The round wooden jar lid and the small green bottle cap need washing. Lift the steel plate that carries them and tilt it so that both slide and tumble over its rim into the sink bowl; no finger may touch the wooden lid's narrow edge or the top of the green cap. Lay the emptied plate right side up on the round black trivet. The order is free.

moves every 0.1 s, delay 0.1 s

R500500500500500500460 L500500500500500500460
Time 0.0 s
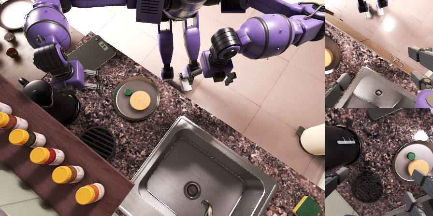C573 R421691327500600500599500516128e400653405 L544690338500600500599500516128e623641366

R502502502500501499460 L494502503499498501460
R504505506499503498460 L484505508497495503460
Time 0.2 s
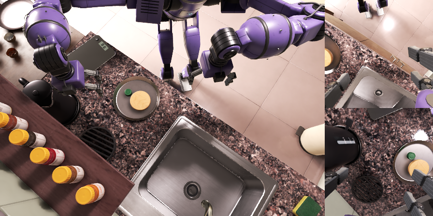C573 R421691327500600500599500516128e400653405 L544690338500600500599500517128e623641366

R507510511498506496500 L472510515494491505500
R509514515498507494500 L463513521492487506500
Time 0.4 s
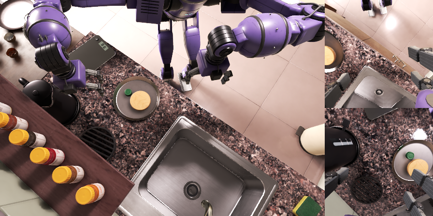C573 R423693328502600499599498513123e400654406 L540691340497600497598504522126e622641366

R510517517498508493460 L459515524491486508460
R510519517499508493460 L457517525491486509460e480492494
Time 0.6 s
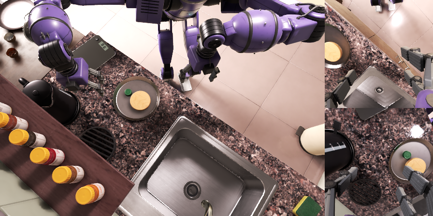C573 R425696332506600497600494507089e398655411 L531695345493599489594510532096e619641365

R511519516499508493460 L458518525492486510460
R510521516499508493460 L459518524493487510460
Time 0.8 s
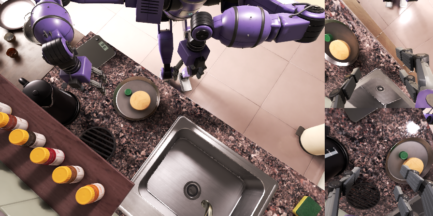C573 R427700336511599496599489501088e396657416 L521699350488598481589519541088e615639363

R510522516499508492460 L460519523493487511460
R509522515499508492460 L461520522493487511460
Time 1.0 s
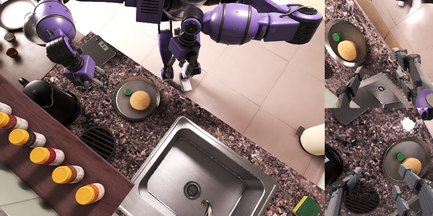C573 R429705339516599494599484495073e395658421 L512703355483595474583528548064e608638361

R509521514499508493460e497505523 L464521520494487512469
R509521513499508493476e498504522 L467522518494487512500
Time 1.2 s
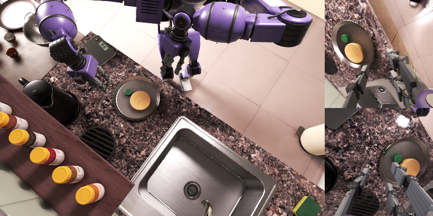C573 R431710342521597492597478489048e394660426 L504707360479592467575537555048e600638359

R508522511500508492500e499504518 L471523515494487512500
R507522509500508492500 L473523512494487513500
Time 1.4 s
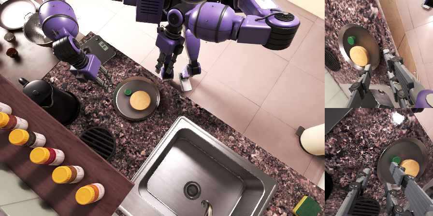C573 R433715345526596490595473483034e393661431 L497712364474588461566546560026e591639356

R507521507500508493500 L476523507495488514500
R507520506500508493500 L480523503495489514500
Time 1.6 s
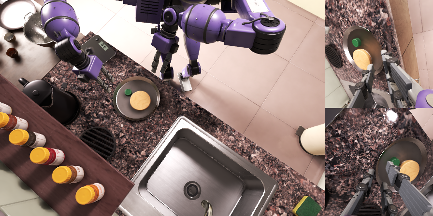C573 R435720347531594488592467477023e393662435 L491718366470584454555555563023e582642354

R505517503501507493500 L487520500496490513500
R503512501501505495500 L492515498497492510500
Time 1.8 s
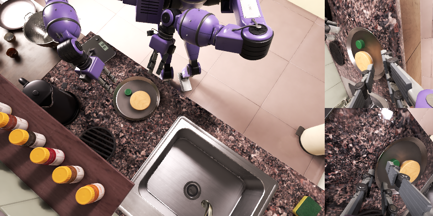C573 R436724348535593487588463471023e393664437 L487723367465578449543562565023e576648353

R502507500500503497500 L497510497498496506500
hold
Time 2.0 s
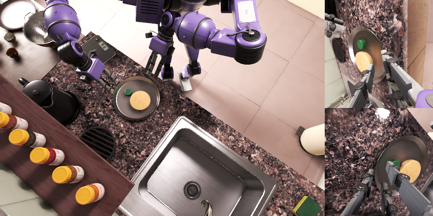C573 R437726348537592486586460468023e393665438 L486725366463575445536566566023e573653351

hold
L500499500
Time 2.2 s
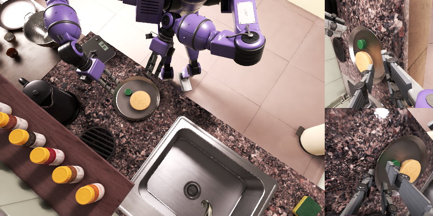C573 R437727348538591486585459468023e393665439 L486726366462574445535567566023e573654351

hold
R502506499
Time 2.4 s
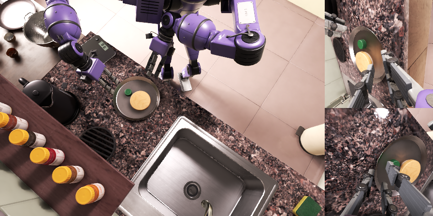C573 R437727348538591486585459468023e393665439 L486726366462574445535567566023e573654351

R505514499
R507519498
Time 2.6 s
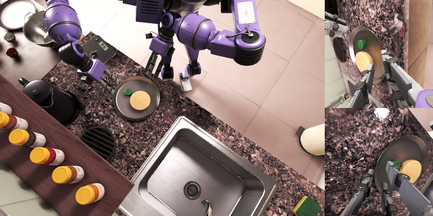C573 R438729348538591486586459468023e393665438 L486726366462574445535567566023e573654351

R507520498
R506516498
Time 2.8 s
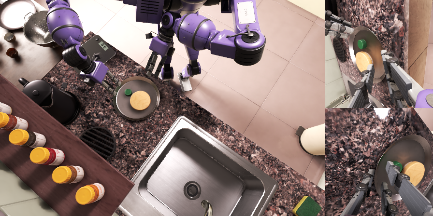C573 R439733348538591486586459468023e393665437 L486726366462574445535567566023e573654351

R505511498
R503506499
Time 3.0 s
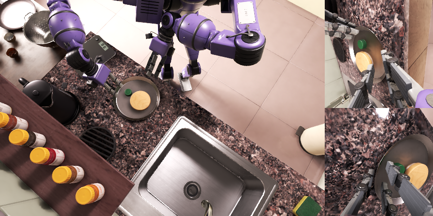C573 R441736347538591486586459468023e393665436 L486726366462574445535567566023e573654351

hold
R500500500
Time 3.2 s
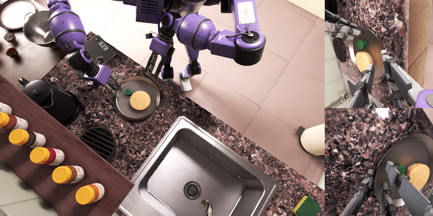C573 R441738347538591486586459468023e393665435 L486726366462574445535567566023e573654351

R500500500500500500477
hold
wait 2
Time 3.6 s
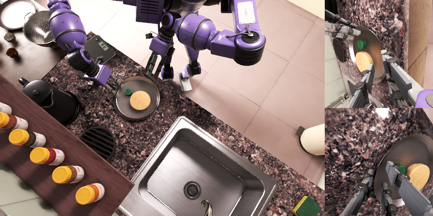C573 R441738347538591486586459468023e393665435 L486726366462574445535567566023e573654351

hold
hold
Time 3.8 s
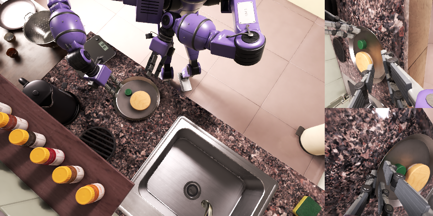C573 R441738347538591486586459468010e393665435 L486726366462574445535567566023e573654351

hold
hold
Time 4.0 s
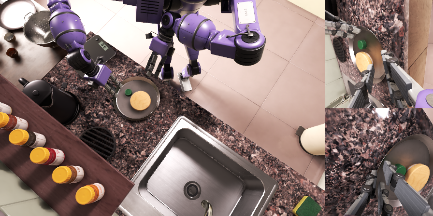C573 R441738347538591485585459468009e393665435 L486726366462574445535567566023e573654351

R500499499
R499496499504500500500e501493492
R500493498507501500500
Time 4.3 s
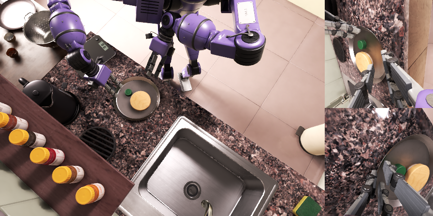C573 R441737347538591486585459468009e393665435 L486726366462574445535567566023e573654351

R500492497508501500500
R500492497508500500500
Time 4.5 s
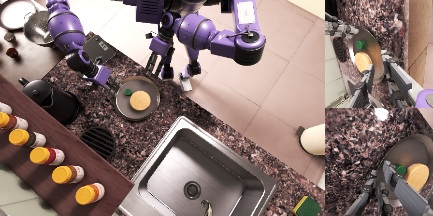C573 R441736347539592490585460466009e393663432 L486726366462574445535567566023e573654351

R499495498506500500500
hold
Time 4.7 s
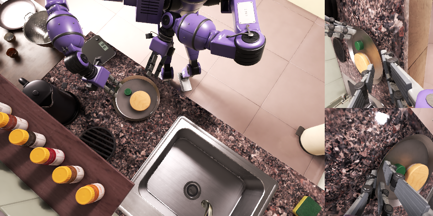C573 R441734346539592495585462464009e393662429 L486726366462574445535567566023e573654351

hold
L499501499
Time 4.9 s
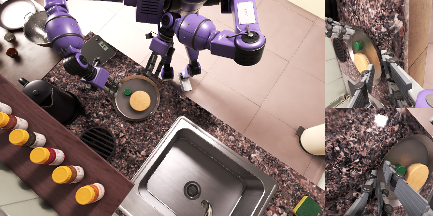C573 R441733346539592496585462464009e394662428 L486726366462574445535567566023e573654351

L497508495500499501500e498505499
L494514492500499502500e498508498
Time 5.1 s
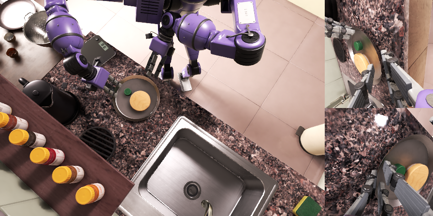C573 R441733346539592496585462464009e394662428 L486726366462574445535567566023e573655351

L491516489e498512497
L491517489e497514498
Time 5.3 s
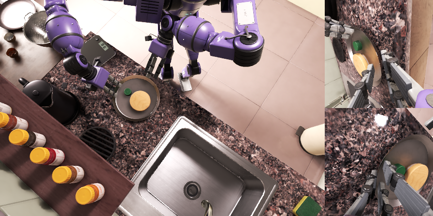C573 R441733346539592496585462464009e394662428 L484729364462574444533567566023e572656351

L493513490
L496509493
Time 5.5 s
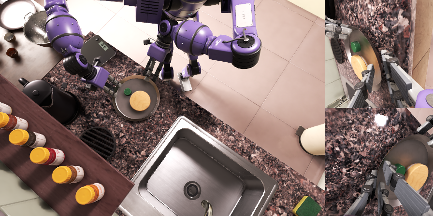C573 R441733346539592496585462464009e393662428 L482733361462574444533567566023e571659350

L498504497
hold
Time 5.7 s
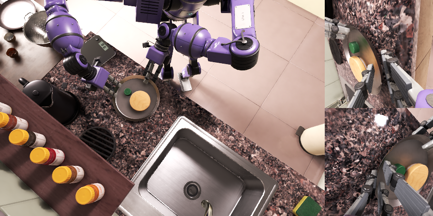C573 R441733346539592496585462464009e393662428 L481735360462574444533567566023e571661350

hold
L500500499500500500477
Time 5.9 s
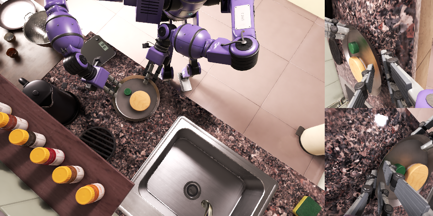C573 R441733346539592496585462464009e394662428 L481735360462574444533567566023e571661350

hold
hold
hold
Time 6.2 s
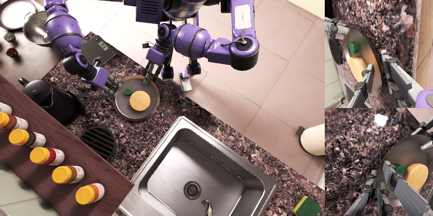C573 R441733346539592496585462464009e393662428 L481735359462574444533567566023e571661350

hold
hold
